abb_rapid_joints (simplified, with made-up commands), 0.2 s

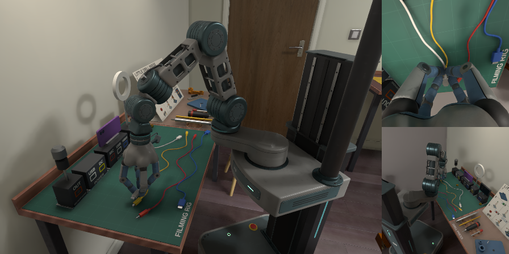R joints 47 -61 14 120 -6 39 -74, 519 -9 850, 10 11 -99, -4 99 10, 13, tips 0 -11 155, 11 0 155, 0 21 159, -21 0 158. Torso joints 522. Base. Camera 551 588 1361, -29 -84 -46, -95 32 0
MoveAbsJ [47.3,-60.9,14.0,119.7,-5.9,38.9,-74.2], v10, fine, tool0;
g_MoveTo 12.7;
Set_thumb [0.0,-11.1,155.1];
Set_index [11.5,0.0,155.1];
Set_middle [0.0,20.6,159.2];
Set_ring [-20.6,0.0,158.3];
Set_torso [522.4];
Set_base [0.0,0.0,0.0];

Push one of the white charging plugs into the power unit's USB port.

MoveAbsJ [46.8,-60.3,13.0,119.4,-5.2,39.9,-70.2], v20, fine, tool0;
g_MoveTo 0.0;
Set_thumb [0.0,-0.2,148.8];
Set_index [-7.6,0.0,143.4];
Set_middle [0.0,-9.2,141.8];
Set_ring [7.8,0.0,142.3];
